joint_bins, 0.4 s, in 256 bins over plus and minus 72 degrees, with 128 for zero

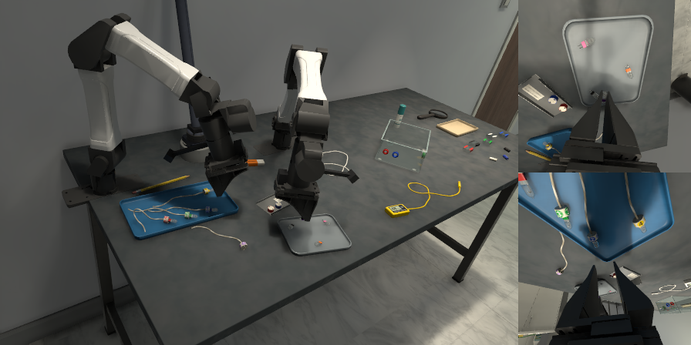R joints 45 -2 118 43 86 -12, 275 -82 71, 20 31 -93, -84 54 -1, 30. L joints 35 36 72 67 87 -88, 448 71 53, 5 -9 -99, 83 -54 9, 8. Camera 941 -508 634, -65 54 -54, 57 81 12

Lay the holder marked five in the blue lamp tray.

118 140 115 129 134 145 101 126 108 152 109 119 118 0
